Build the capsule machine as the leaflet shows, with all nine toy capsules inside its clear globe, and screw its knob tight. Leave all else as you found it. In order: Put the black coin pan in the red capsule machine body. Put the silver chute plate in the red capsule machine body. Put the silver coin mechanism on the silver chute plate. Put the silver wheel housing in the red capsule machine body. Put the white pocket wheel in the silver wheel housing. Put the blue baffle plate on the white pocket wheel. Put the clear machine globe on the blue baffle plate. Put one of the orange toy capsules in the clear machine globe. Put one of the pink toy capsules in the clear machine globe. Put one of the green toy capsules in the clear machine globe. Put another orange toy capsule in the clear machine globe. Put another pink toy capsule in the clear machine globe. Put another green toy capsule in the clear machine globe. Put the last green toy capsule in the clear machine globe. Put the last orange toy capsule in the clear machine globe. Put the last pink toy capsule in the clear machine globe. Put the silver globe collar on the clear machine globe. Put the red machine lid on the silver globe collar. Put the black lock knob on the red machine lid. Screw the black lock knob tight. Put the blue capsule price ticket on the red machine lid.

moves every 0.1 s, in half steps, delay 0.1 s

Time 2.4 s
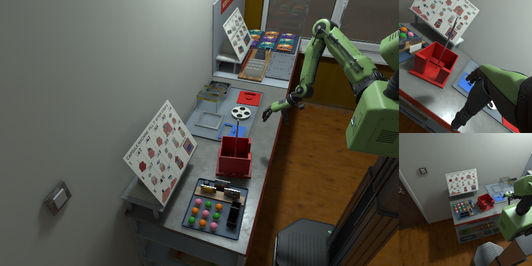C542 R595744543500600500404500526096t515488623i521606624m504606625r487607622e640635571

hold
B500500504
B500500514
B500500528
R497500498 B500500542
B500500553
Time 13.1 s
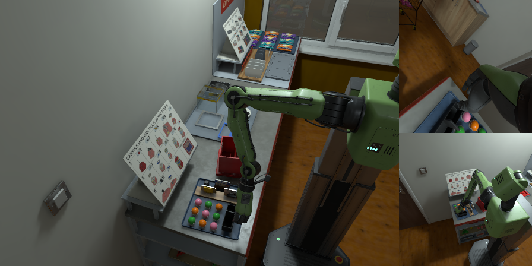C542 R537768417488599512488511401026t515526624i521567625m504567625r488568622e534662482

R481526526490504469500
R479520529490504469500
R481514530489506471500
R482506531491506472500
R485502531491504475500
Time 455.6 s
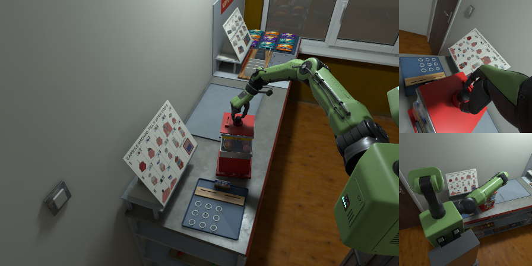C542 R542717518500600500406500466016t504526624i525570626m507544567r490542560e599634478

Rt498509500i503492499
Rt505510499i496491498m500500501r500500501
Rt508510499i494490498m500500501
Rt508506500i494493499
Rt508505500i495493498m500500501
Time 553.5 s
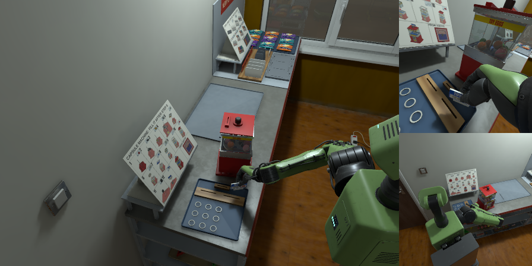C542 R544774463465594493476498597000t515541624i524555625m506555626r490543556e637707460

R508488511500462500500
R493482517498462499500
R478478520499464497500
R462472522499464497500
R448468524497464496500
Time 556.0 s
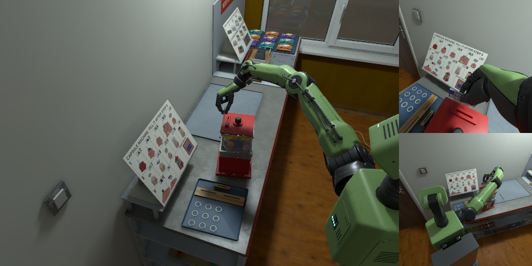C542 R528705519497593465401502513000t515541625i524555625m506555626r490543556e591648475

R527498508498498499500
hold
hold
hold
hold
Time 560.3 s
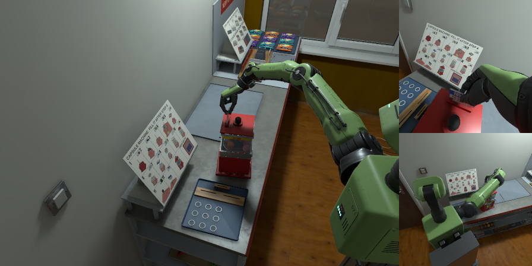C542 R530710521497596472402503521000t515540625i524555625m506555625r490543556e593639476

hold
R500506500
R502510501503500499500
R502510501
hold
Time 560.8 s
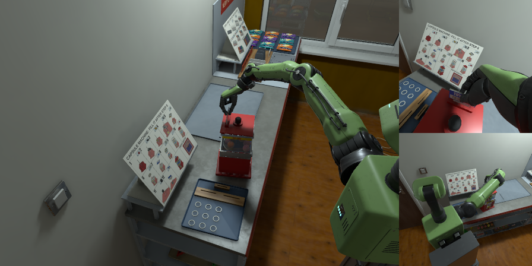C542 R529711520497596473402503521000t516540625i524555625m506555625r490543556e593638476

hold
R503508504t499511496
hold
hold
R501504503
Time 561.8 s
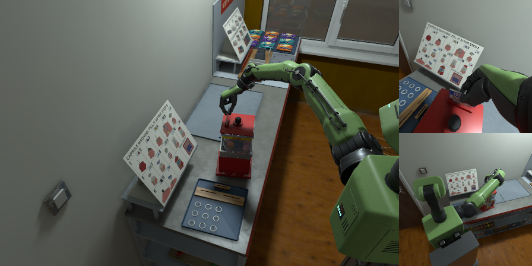C542 R529711520498596472402504521000t515540625i524555625m506554625r490543556e593638476

R500504500
R500504500
R500506500
R502506501
R502506501
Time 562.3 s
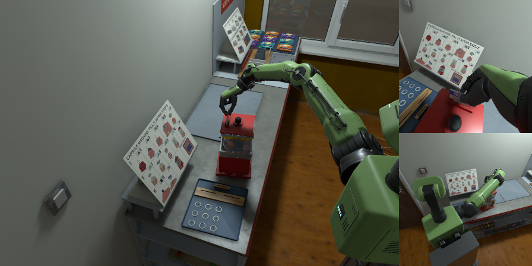C542 R529711520498596473402504521000t515540625i524555625m506554625r490543556e593639476

R500504500502500501500
R498504499
hold
R500502500
R500502500
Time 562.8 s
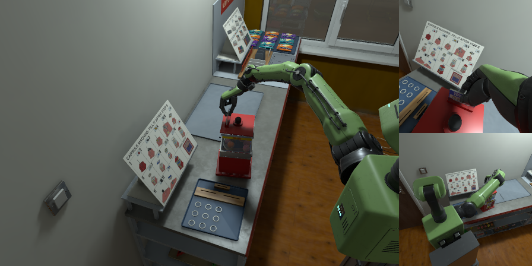C542 R529712520497596473402503521000t515540625i524554625m506554625r490543556e593639476

hold
hold
hold
R498502499
R500504500
R500506500
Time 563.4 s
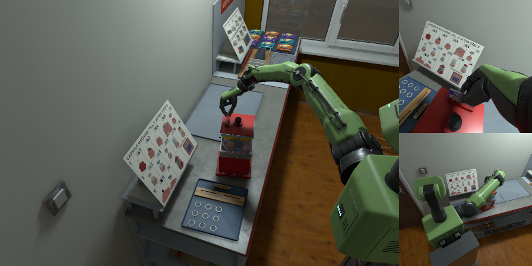C542 R529713520497596474402503522000t515540625i524554625m506554625r490543556e593639476

R500508500
R498508499
R498500499
hold
hold
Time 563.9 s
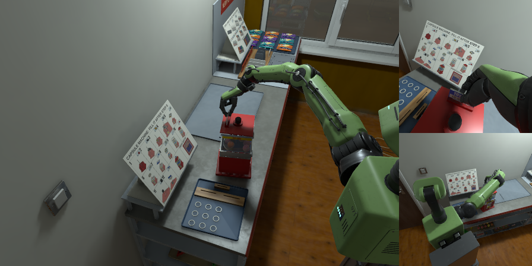C542 R529713521497596473402503521000t515540625i524554625m506554625r490543556e593640476

hold
hold
hold
R500502500
R500504500
R500506500
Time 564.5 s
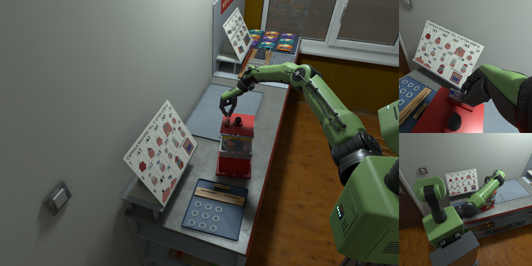C542 R529713521497596473402503521000t515540625i524554625m506554625r490543556e593640476

hold
R498506499
R499502502
hold
R500502500
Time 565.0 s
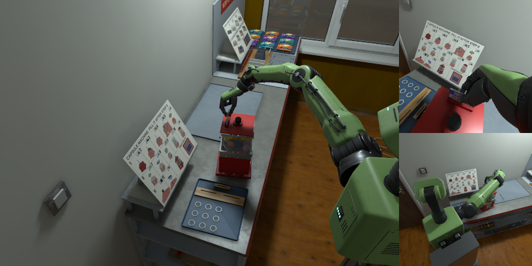C542 R529713521497596473402503521000t515540625i524554625m506554625r490543556e593640476

hold
hold
Rt500507498i499497499m500496498
Rt500501500i500499500m500499500
Rt500499500i500501500m500501500
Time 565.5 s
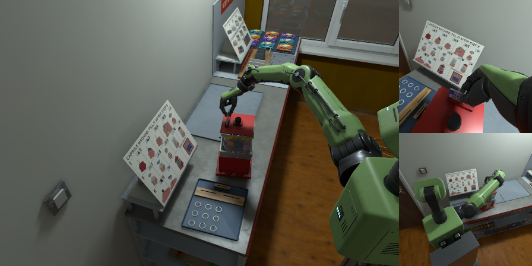C542 R529713521497596473402503521001t515539625i524554625m506555625r490543556e593640476

Rt500498500i500503500m500503500
Rt500497500i500504500m500504500
Rt500493499i500506500m500506500r500499501
Rt500490499i500509500m500509500r500499505
Rr500499505
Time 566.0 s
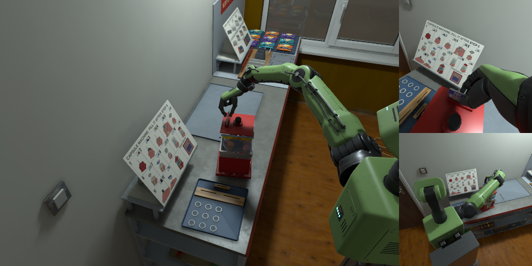C542 R529713521497596473402503521015t515532624i524562625m506562625r490542558e593641476

Rr500499505
Rr500499505
R500496500t500499500i500502500m501501500r500499504
R500490500
R500480500497498501500
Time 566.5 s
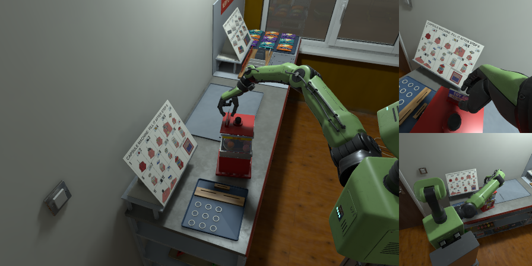C542 R529713521497596473402503521025t515527624i524567625m506567625r490541565e593640476

R500470500495496502500m500501500r500500501
R503462499495494502500
R508450498496488503500
R521446496496480503500
R542444491494474503500
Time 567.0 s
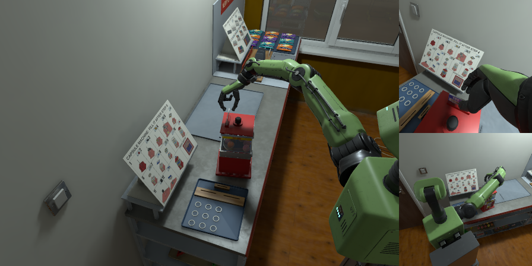C542 R531702521498595469401502512026t515527624i524568625m506568625r490541566e593639476

R560450488489472503500
R574458486486470504500
R580468483486470504500
R583478482487472502500
R579486482487474502500
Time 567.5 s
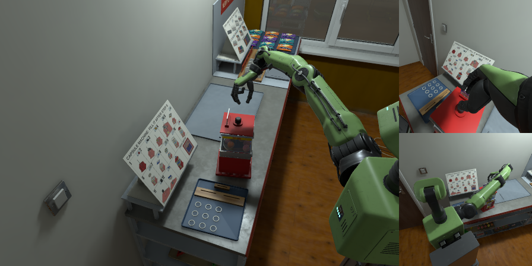C542 R550692517504591460401498486026t515527624i524568625m506568625r490541566e596641477

R569492484488480500500
R553496486491486500500
R528498491496492500500
hold
R499500497
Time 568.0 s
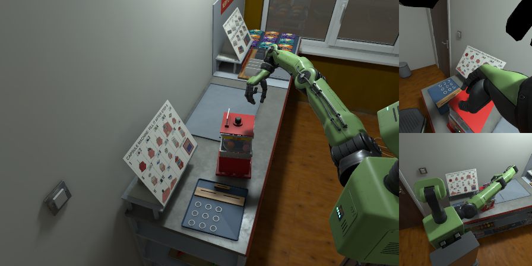C542 R561690515508589455403496475026t515527624i524568625m506568625r490541566e599644478

hold
hold
R501500498500500500500
hold
hold
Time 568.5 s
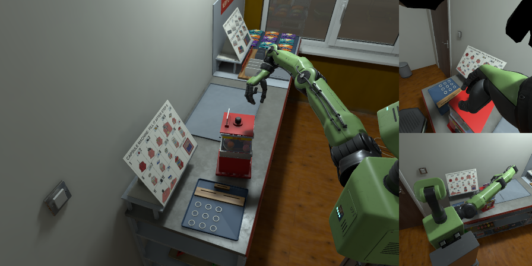C542 R561690515508589455403496475026t515527624i524568625m506568625r490541566e599644478

hold
hold
hold
hold
hold
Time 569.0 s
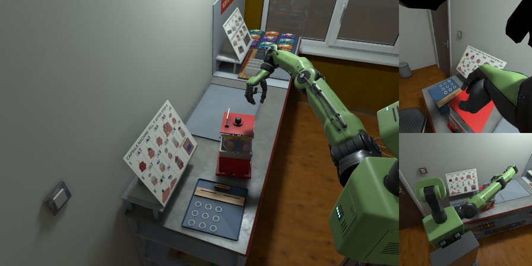C542 R561690515508589455403496475026t515527624i524568625m506568625r490541566e599644478

done
